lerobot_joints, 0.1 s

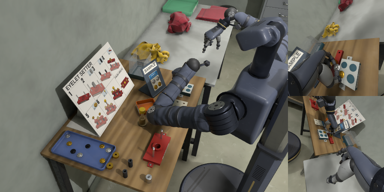R joints 43 83 -29 104 114 -79 -45, 442 -376 152, 0 0 -100, 43 90 0, 57, tips 15 -3 125, 15 96 125, 6 43 74, -10 40 66, -22 39 59. L joints 58 6 -69 110 30 -97 57, 453 -103 49, 0 0 -100, -91 42 0, 9, tips 17 -29 107, 18 -64 108, 6 -44 67, -10 -42 60, -22 -40 54. Torso joints 611. Base. Camera -163 919 1004, 49 -56 -67, -75 -66 0
{"right_j1.pos": 43.4, "right_j2.pos": 82.5, "right_j3.pos": -29.1, "right_j4.pos": 104.2, "right_j5.pos": 114.2, "right_j6.pos": -78.8, "right_j7.pos": -44.9, "right_grip.pos": 60, "right_thumb_x.pos": 15.3, "right_thumb_y.pos": -2.8, "right_thumb_z.pos": 124.8, "right_index_x.pos": 15.4, "right_index_y.pos": 96.1, "right_index_z.pos": 125.3, "right_middle_x.pos": 6.2, "right_middle_y.pos": 43.2, "right_middle_z.pos": 74.0, "right_ring_x.pos": -9.7, "right_ring_y.pos": 40.0, "right_ring_z.pos": 65.7, "right_little_x.pos": -21.5, "right_little_y.pos": 39.1, "right_little_z.pos": 59.3, "left_j1.pos": 58.2, "left_j2.pos": 6.1, "left_j3.pos": -68.8, "left_j4.pos": 109.6, "left_j5.pos": 29.7, "left_j6.pos": -96.5, "left_j7.pos": 57.0, "left_grip.pos": 10, "left_thumb_x.pos": 17.2, "left_thumb_y.pos": -29.3, "left_thumb_z.pos": 106.6, "left_index_x.pos": 17.9, "left_index_y.pos": -63.9, "left_index_z.pos": 108.0, "left_middle_x.pos": 6.3, "left_middle_y.pos": -43.6, "left_middle_z.pos": 67.3, "left_ring_x.pos": -9.8, "left_ring_y.pos": -41.7, "left_ring_z.pos": 60.0, "left_little_x.pos": -21.7, "left_little_y.pos": -40.4, "left_little_z.pos": 54.2, "t1.pos": 611.4, "forward.pos": 0.0, "left.pos": 0.0, "turn_left.pos": 0.0}

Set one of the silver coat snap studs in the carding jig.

{"right_j1.pos": 43.3, "right_j2.pos": 82.5, "right_j3.pos": -29.1, "right_j4.pos": 104.2, "right_j5.pos": 114.2, "right_j6.pos": -78.7, "right_j7.pos": -44.9, "right_grip.pos": 60, "right_thumb_x.pos": 15.4, "right_thumb_y.pos": -3.0, "right_thumb_z.pos": 124.7, "right_index_x.pos": 15.6, "right_index_y.pos": 96.4, "right_index_z.pos": 125.8, "right_middle_x.pos": 6.2, "right_middle_y.pos": 43.2, "right_middle_z.pos": 74.1, "right_ring_x.pos": -9.8, "right_ring_y.pos": 40.0, "right_ring_z.pos": 65.7, "right_little_x.pos": -20.8, "right_little_y.pos": 39.2, "right_little_z.pos": 58.7, "left_j1.pos": 57.4, "left_j2.pos": 3.2, "left_j3.pos": -70.8, "left_j4.pos": 106.4, "left_j5.pos": 27.3, "left_j6.pos": -95.1, "left_j7.pos": 58.0, "left_grip.pos": 0, "left_thumb_x.pos": 17.2, "left_thumb_y.pos": -33.3, "left_thumb_z.pos": 104.6, "left_index_x.pos": 18.7, "left_index_y.pos": -58.9, "left_index_z.pos": 105.8, "left_middle_x.pos": 6.3, "left_middle_y.pos": -44.6, "left_middle_z.pos": 65.3, "left_ring_x.pos": -9.7, "left_ring_y.pos": -41.8, "left_ring_z.pos": 58.7, "left_little_x.pos": -20.9, "left_little_y.pos": -40.6, "left_little_z.pos": 53.5, "t1.pos": 611.9, "forward.pos": 0.0, "left.pos": 0.0, "turn_left.pos": 0.0}
